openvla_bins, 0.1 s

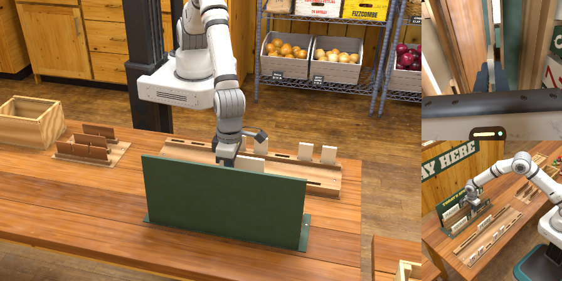R 51 93 1259, 2 83 55, -27 54 -80, 9. Base. Camera 885, -2 -83 -55

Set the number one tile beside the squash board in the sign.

126 131 125 128 128 128 0 128 128 128
